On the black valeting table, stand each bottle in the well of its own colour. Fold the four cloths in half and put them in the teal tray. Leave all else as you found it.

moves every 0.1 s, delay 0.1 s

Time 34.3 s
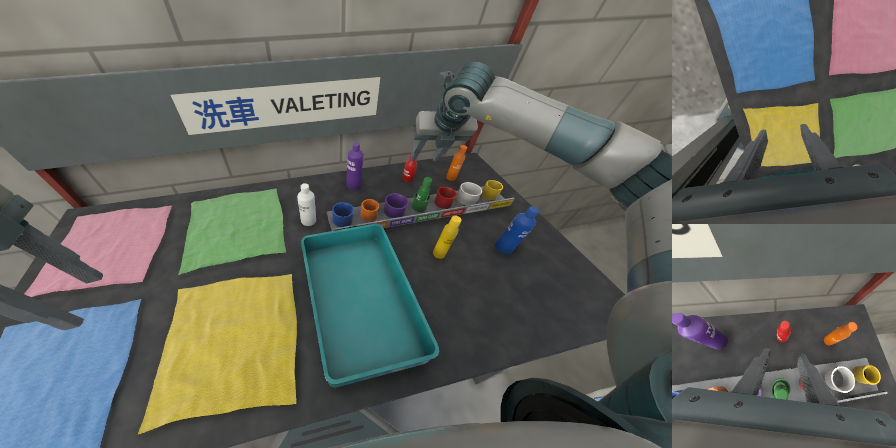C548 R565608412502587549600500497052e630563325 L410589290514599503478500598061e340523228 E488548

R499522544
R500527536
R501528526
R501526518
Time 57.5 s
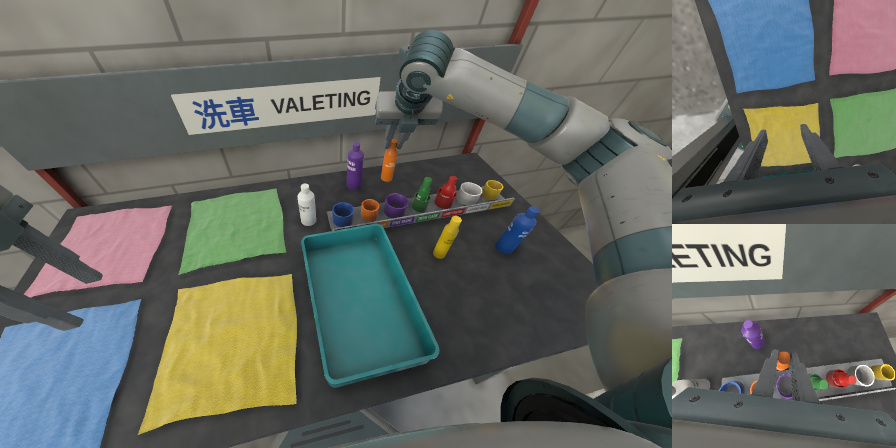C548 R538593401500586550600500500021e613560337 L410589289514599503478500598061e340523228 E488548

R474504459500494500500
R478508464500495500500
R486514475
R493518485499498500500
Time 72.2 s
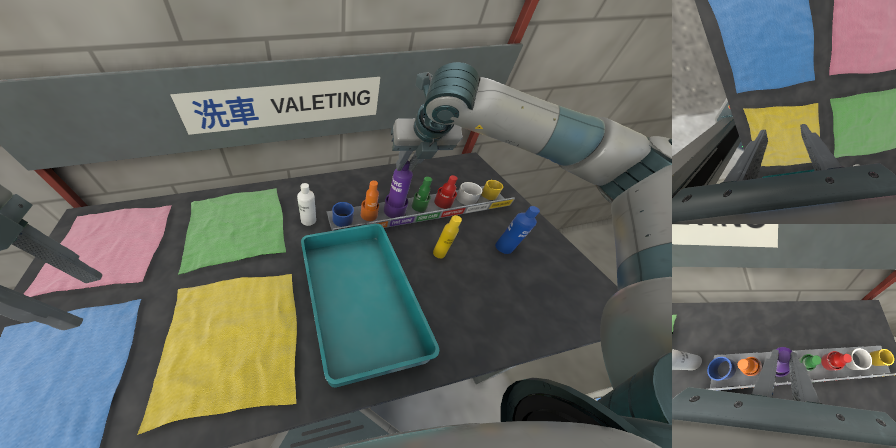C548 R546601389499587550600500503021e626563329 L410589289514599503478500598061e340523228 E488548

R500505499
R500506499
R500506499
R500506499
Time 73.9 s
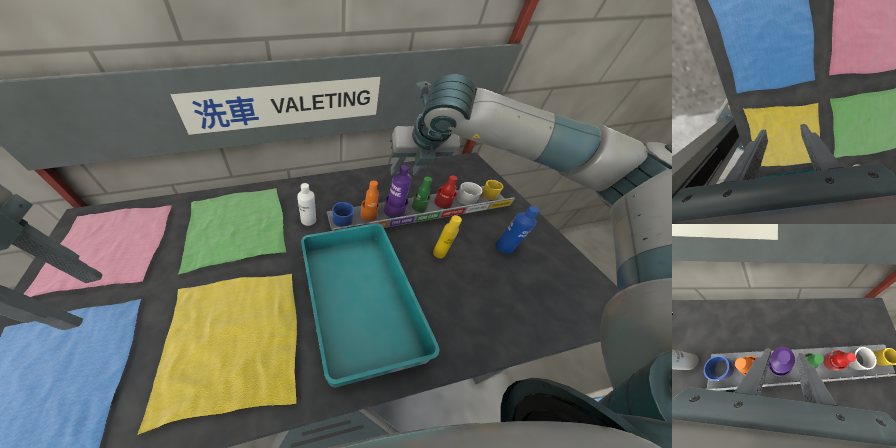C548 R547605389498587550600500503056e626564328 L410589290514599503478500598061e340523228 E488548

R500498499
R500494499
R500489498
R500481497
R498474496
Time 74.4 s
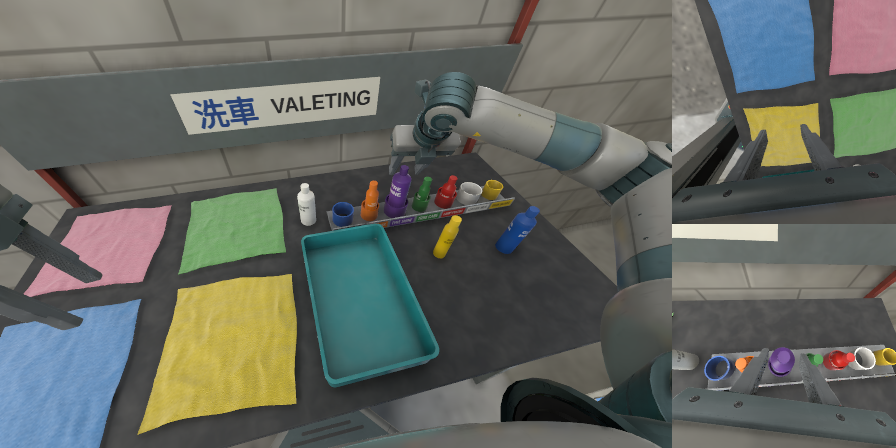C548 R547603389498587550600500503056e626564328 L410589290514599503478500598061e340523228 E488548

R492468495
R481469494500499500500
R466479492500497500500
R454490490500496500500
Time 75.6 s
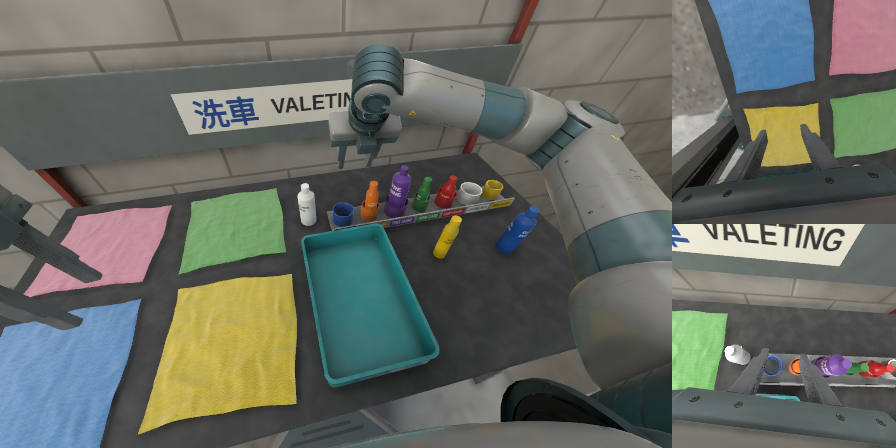C548 R510594382494587549599499513056e597556346 L410589289514599503478500598061e340523228 E488548

R447509489500497501500
R452514489500497501500
R459518491
R468520493
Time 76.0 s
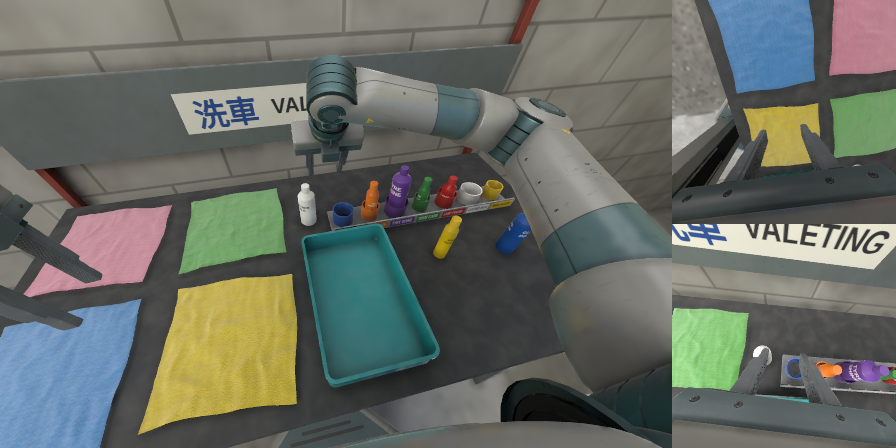C548 R493596378492587549599500517056e581557350 L410589289514599503478500598061e340523228 E488548

R477520496
R484520499
R490520503
R494521506
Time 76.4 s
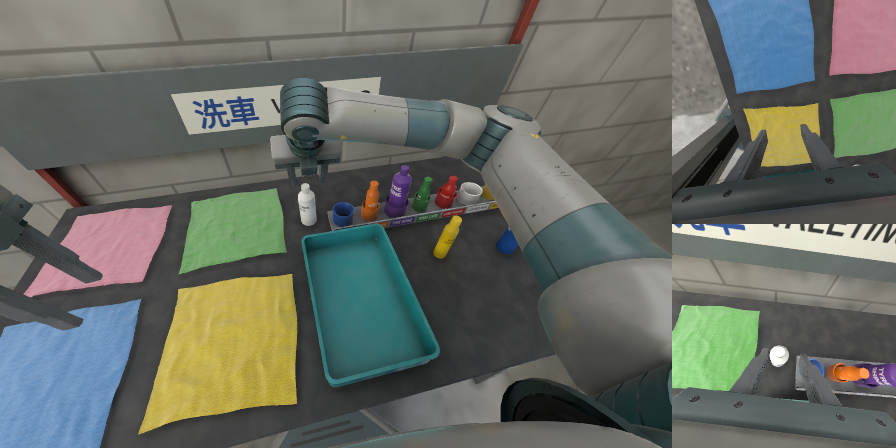C548 R483603377491587549598500518056e573560351 L410589289514599503478500598061e340523228 E488548

R497520508
R499519508
R500516507
R500512505
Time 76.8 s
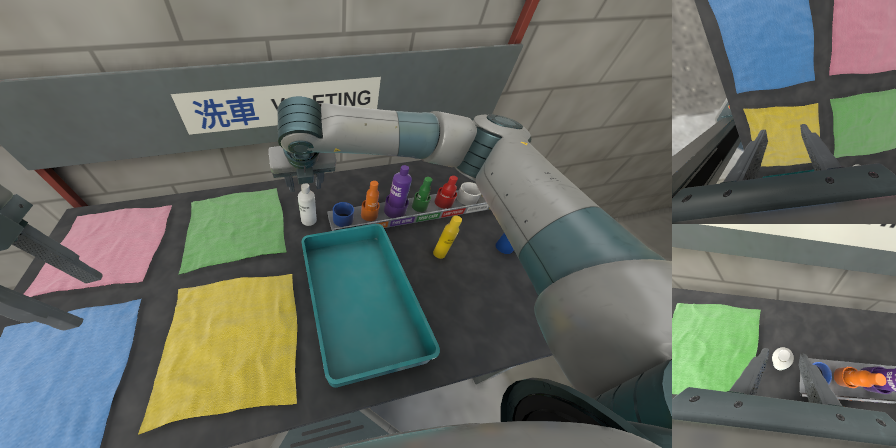C548 R481610379491587549598500518056e571564351 L410589289514599503478500598061e340523228 E488548

hold
hold
hold
hold
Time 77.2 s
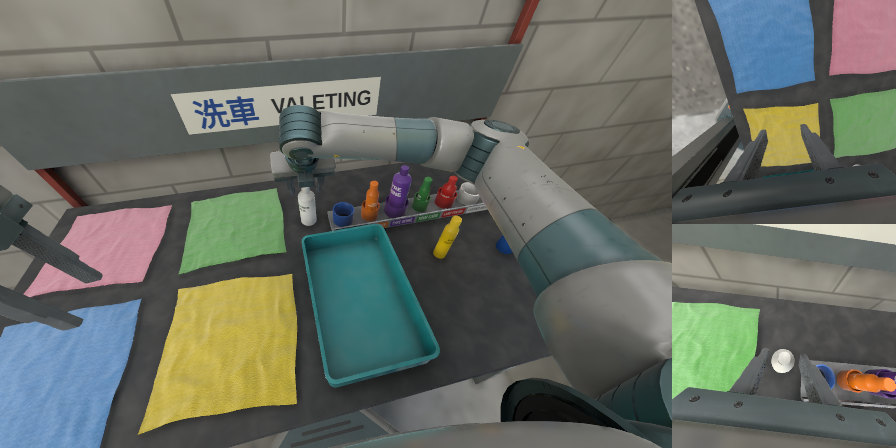C548 R481613381491587549598500518056e571566350 L410589289514599503478500598061e340523228 E488548

hold
R501499499500500500495
hold
R501499499500500500495
hold
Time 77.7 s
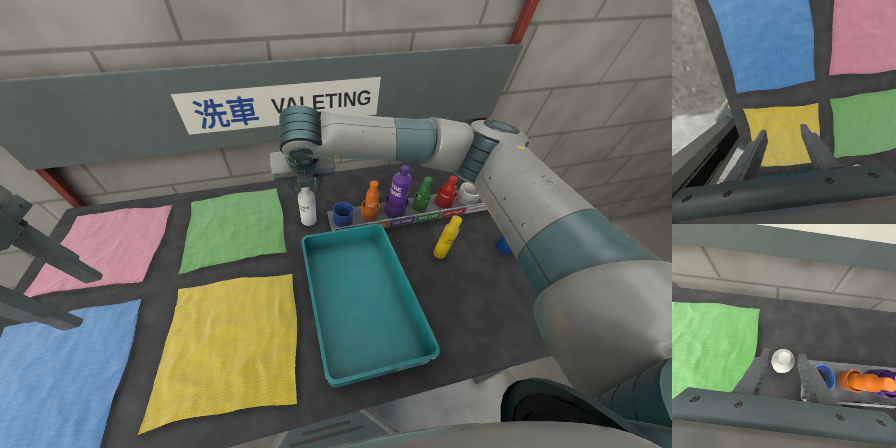C548 R481613381491587549598500518047e571566351 L410589289514599503478500598061e340523228 E488548

R501499499501500500495
hold
R501499499500500500495
hold
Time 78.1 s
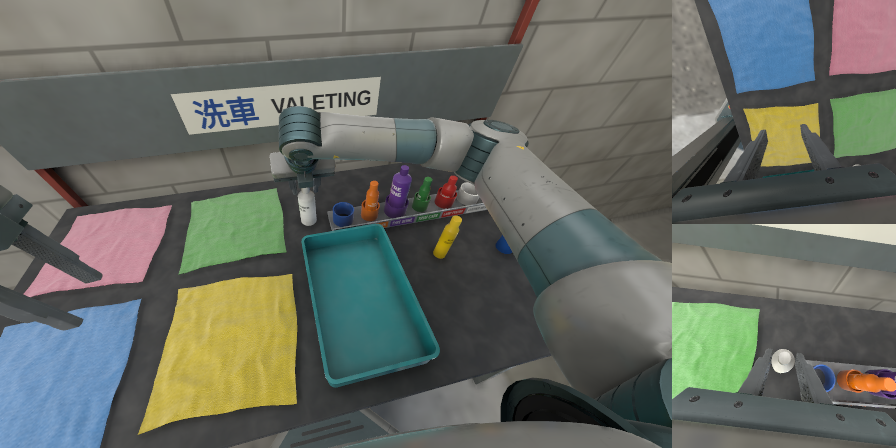C548 R481613381491586550598500518037e571566351 L410589289514599503478500598061e340523228 E488548

R501499499500500500495
hold
R501499499500500500495
hold
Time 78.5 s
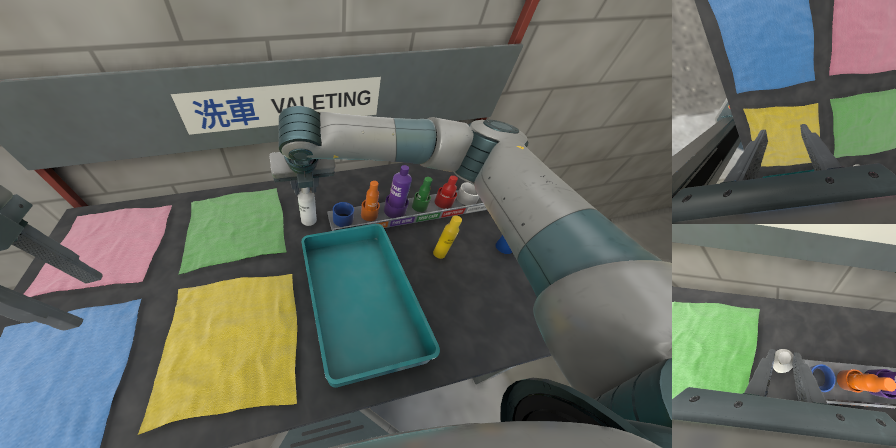C548 R481613380491587549598500518033e571566351 L410589289514599503478500598061e340523228 E488548

R501499500500500500495
hold
R501499499500500500495
hold
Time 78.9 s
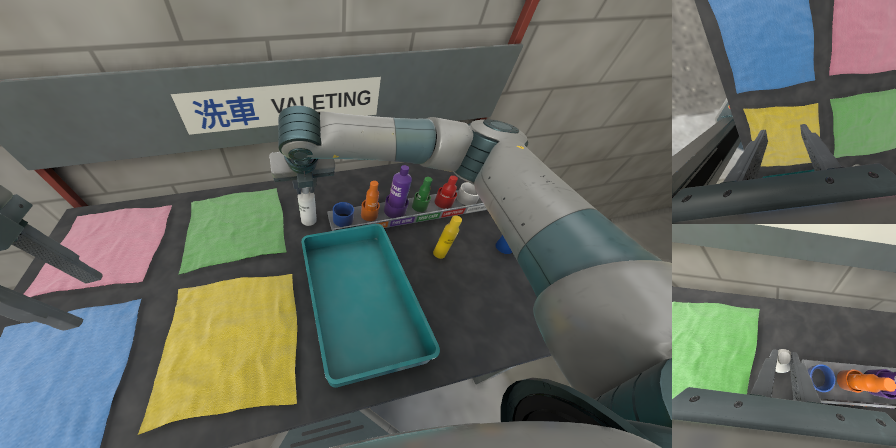C548 R481613381491587549598499518021e571566351 L410589289514599503478500598061e340523228 E488548

hold
hold
R502499499500500500495
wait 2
R501499500500500500504
hold
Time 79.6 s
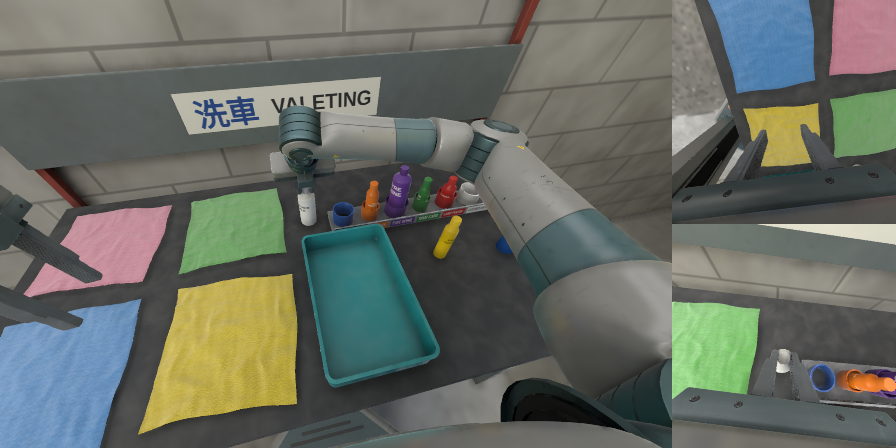C548 R481613380491587549598500518021e571566350 L410589289514599503478500598061e340523228 E488548

R501496500
R501493499
R501486500
R501479500
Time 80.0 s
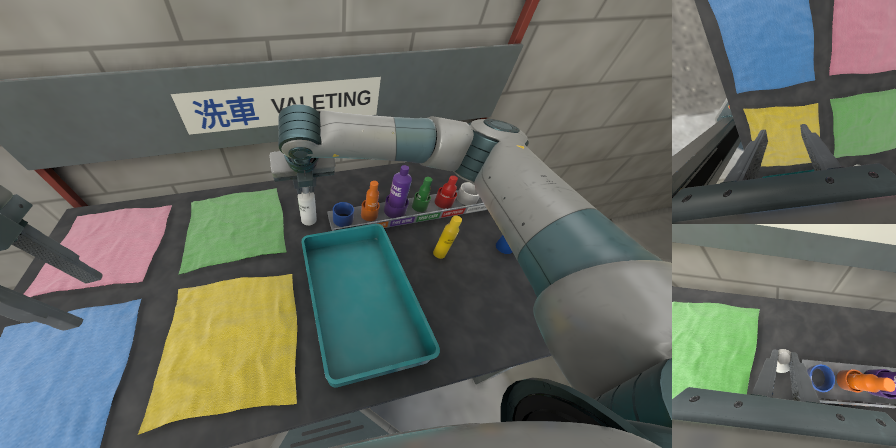C548 R481613381491587549598499518021e571565351 L410589289514599503478500598061e340523228 E488548

R502471501
R503464502
R510461508500501500500
R519460516501502500500e512480500
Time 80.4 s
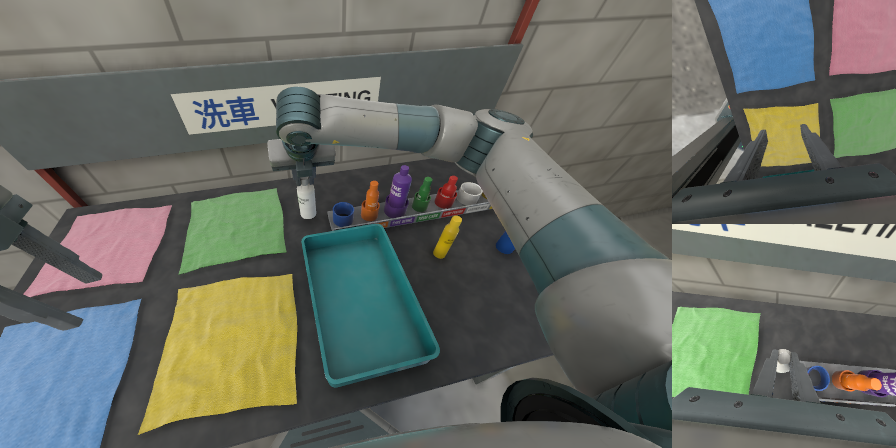C548 R481605381491587549598499518021e571561351 L410589289514599503478500598061e340523228 E488548

R531467526501503501500e523486497
R541475533501504500500
R547482538500505500500
R550488539500505500500
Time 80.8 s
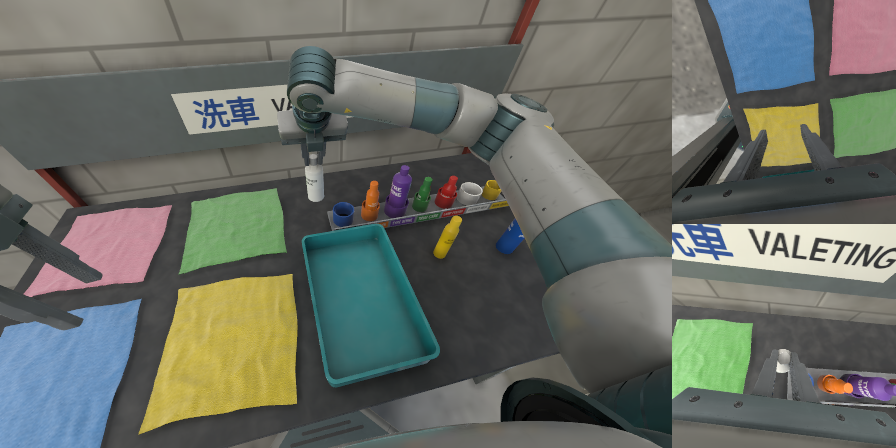C548 R489595388492587550599500516021e577555351 L410589289514599503478500598061e340523228 E488548

R551490538500505500500
R553491535501505500500
R557492530501504500500
R560494525501503500500
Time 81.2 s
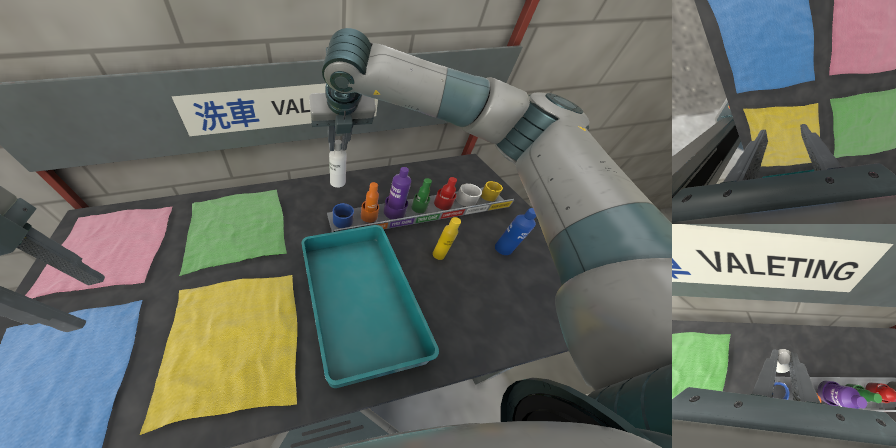C548 R503593400495587549599500511021e588554348 L410590289514599503478500598061e340524228 E488548

R562496520500503500500
R564497516
R564498513500502500500
R564498512501502500500
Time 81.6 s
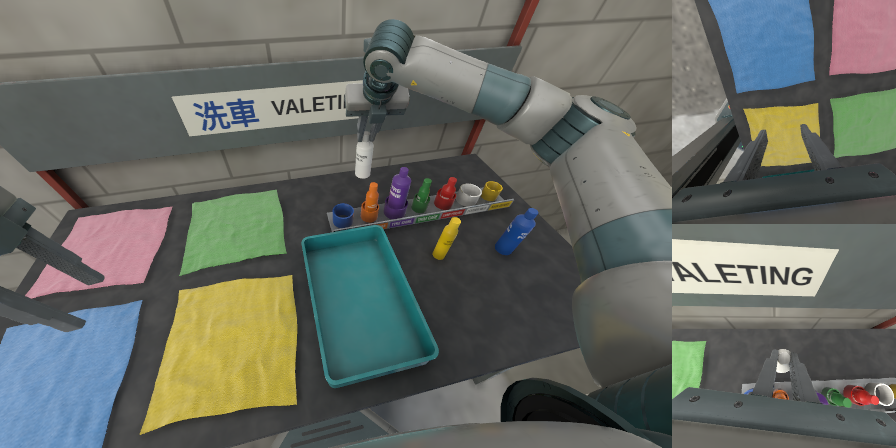C548 R524591409497587550600500507021e602554343 L410590289514599503478500598061e340524228 E488548

R564499512501502500500e539505479
R564499512500503500500
R563499512
R563497512500503500500
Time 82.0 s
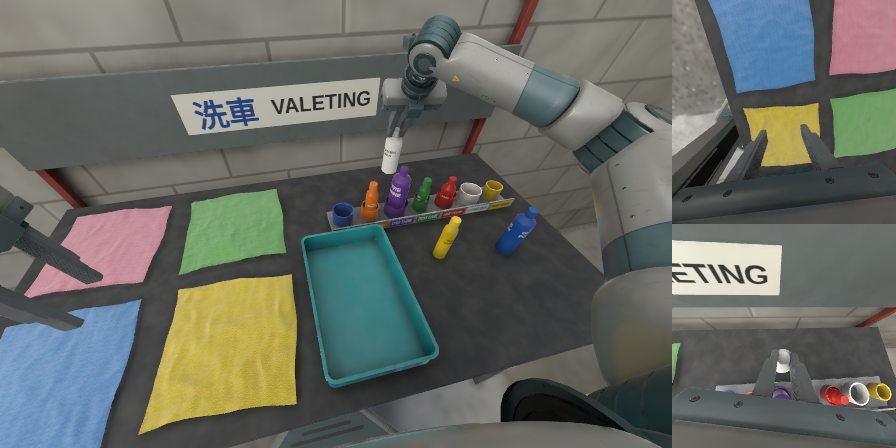C548 R544590413498587550600500505021e616553336 L410589289514599503478500598061e340523228 E488548

R563498511
R563499511501502500500
R564499511501502500500
R563499512500502500500
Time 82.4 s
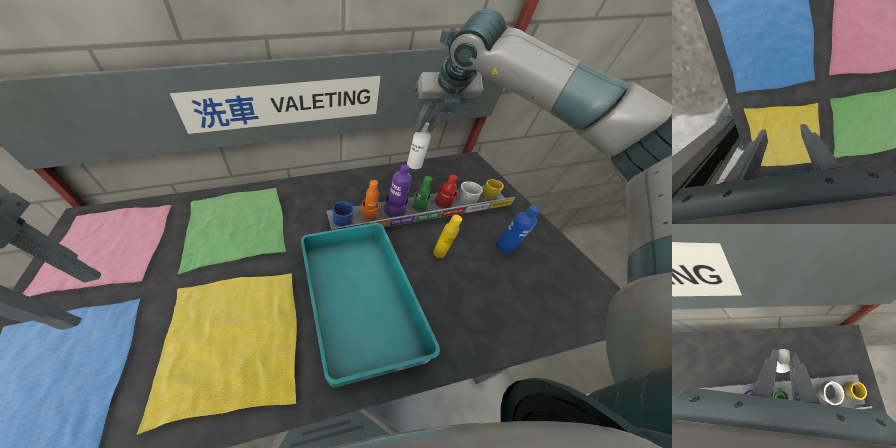C548 R565589418499587550600500502021e627553329 L410588289514599503478500598061e340523228 E488548

R564499511500502499500
R563499509500503499500
R562499498501504499500
R558500485501505500500
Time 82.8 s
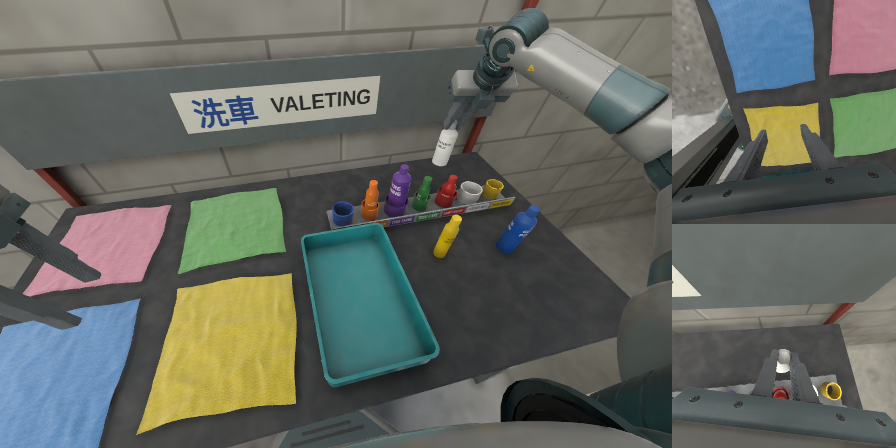C548 R583589421500587550600500501021e634553322 L410588289514599503478500598061e340523228 E488548

R548500469501506500500
R536501458500506500500
R523504455499506500500
R516508458499506500500
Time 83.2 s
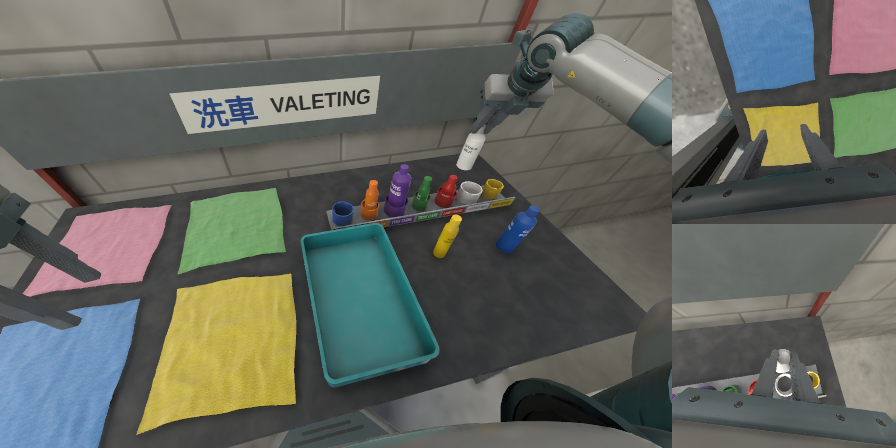C548 R602590415503586551600500494021e644553311 L410588289514599503478500598061e339523228 E488548

R509514469
R505518481
R502519490
R500515496
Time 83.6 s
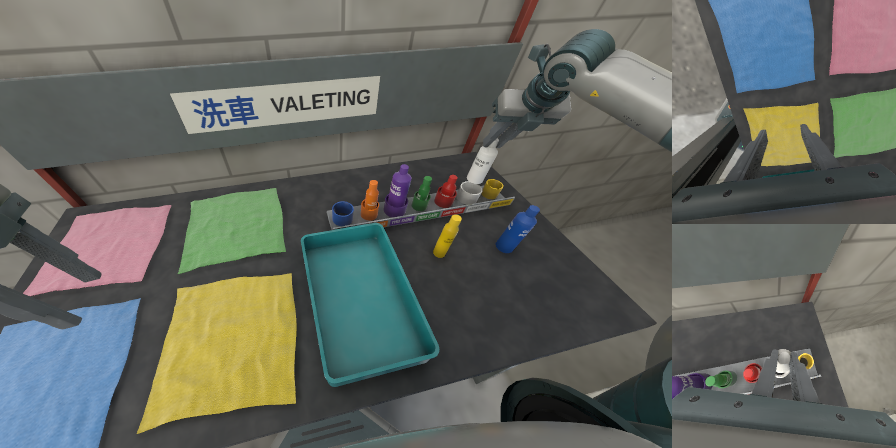C548 R606594404506586550599500489021e650554303 L410588290514599503478500598061e340523228 E488548

R500509498
hold
hold
hold
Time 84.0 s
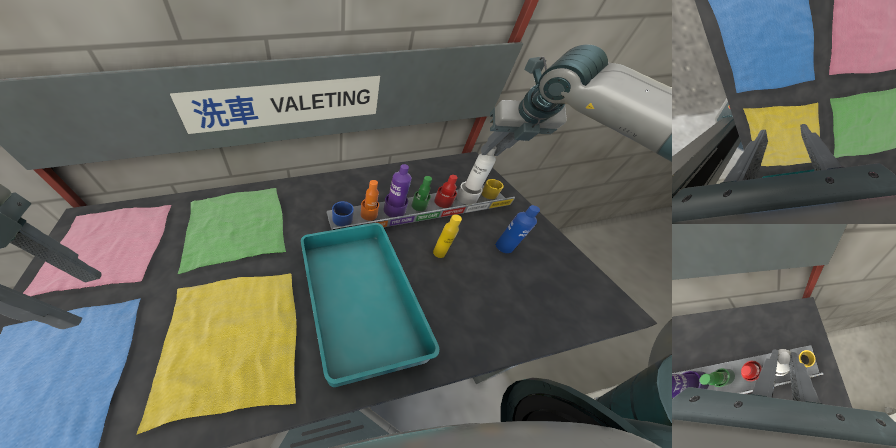C548 R606598403506587550599500489021e651555301 L410588290514599503478500598061e340523228 E488548

hold
R500499499
R500501499
R499503499
R499504499
R499505499
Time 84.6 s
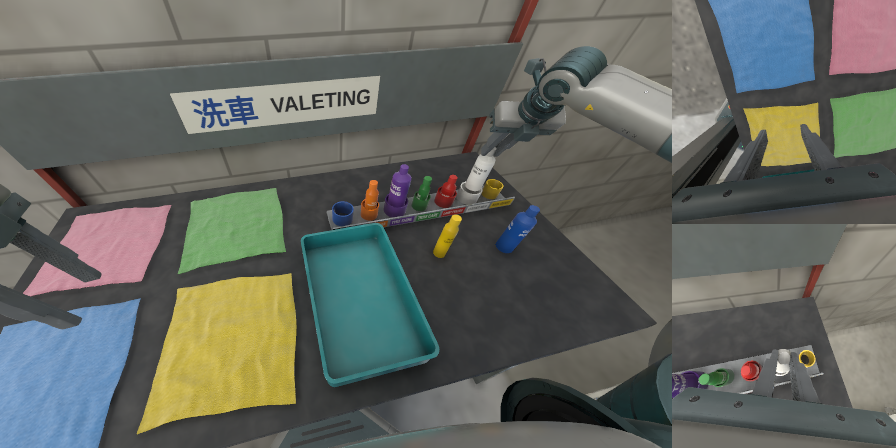C548 R606599403506587550599500489021e651555301 L410588290514599503478500598061e340523228 E488548

R500506499
R500506499
R500506498
R500506498
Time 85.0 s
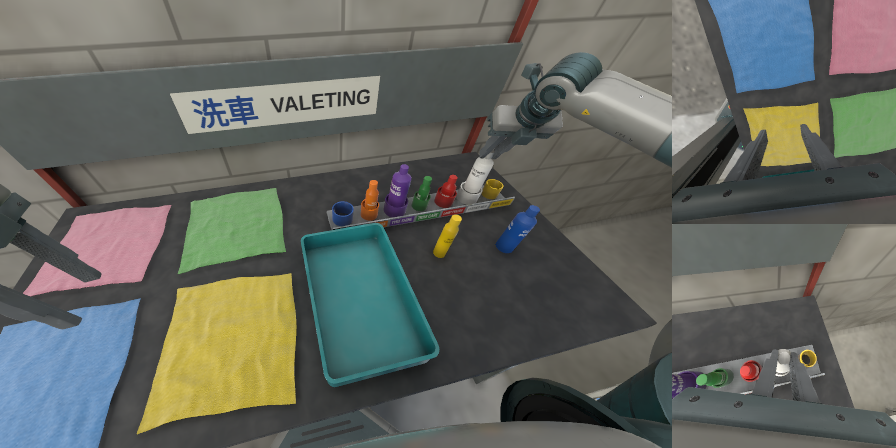C548 R606601403506587550599500489021e651556301 L410588290514599503478500598061e340523228 E488548

R500506498
R500506499
R499506499
R499506499
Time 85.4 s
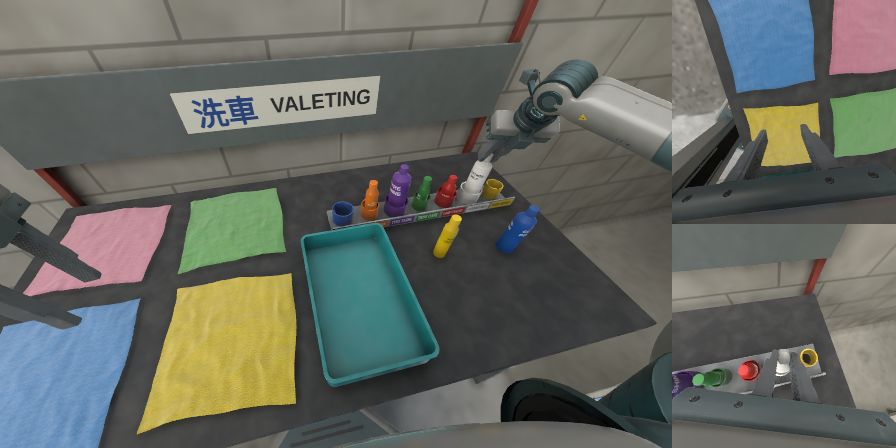C548 R606604403506587550599500489021e651557301 L410588290514599503478500598061e340523228 E488548

R499506499
R500506499
R500505499
R500505499
